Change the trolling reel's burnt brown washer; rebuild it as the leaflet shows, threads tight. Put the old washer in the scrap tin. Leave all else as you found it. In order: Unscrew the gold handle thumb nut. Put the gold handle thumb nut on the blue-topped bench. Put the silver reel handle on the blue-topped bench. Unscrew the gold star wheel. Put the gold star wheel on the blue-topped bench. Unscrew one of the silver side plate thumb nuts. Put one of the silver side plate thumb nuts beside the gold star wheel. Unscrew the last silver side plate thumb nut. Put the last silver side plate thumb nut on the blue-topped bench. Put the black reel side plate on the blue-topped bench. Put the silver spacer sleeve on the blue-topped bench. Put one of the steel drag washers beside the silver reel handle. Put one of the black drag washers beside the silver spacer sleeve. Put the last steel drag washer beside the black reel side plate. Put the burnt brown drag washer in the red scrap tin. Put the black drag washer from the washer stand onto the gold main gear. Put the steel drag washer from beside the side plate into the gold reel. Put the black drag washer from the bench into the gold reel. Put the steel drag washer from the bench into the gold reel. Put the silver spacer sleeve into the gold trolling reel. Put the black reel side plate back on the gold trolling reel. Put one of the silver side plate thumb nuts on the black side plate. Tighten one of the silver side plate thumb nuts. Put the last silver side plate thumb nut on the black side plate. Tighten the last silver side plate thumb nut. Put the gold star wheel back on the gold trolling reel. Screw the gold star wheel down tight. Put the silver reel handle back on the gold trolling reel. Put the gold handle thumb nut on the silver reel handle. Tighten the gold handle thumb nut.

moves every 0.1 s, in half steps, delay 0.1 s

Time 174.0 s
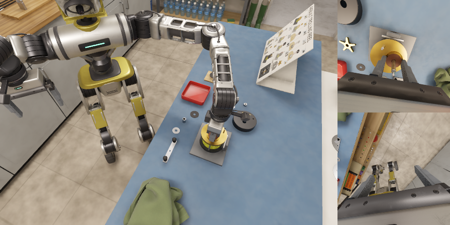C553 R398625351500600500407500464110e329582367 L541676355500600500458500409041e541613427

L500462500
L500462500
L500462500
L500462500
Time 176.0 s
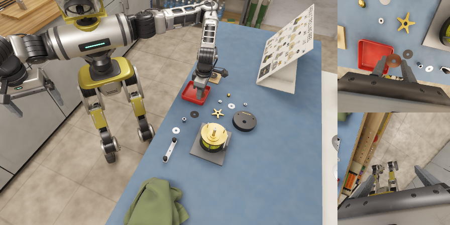C553 R398625351500600500407500464110e329582367 L533680414500600500458500409041e542619486

L492524566
L494514542
L498506522
L499502506
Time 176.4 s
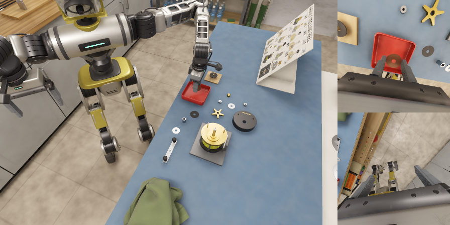C553 R398625351500600500407500464110e329582367 L532685429500600500458500409041e534621501

hold
hold
hold
L502518500
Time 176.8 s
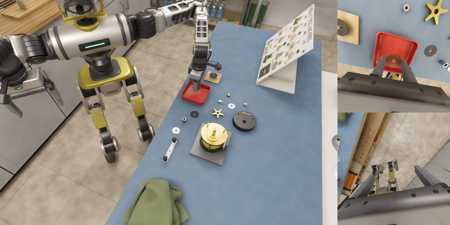C553 R398625351500600500407500464110e329582367 L531686430500600500458500409041e533621501

L502536498
L500546498
L500546500
L500536502
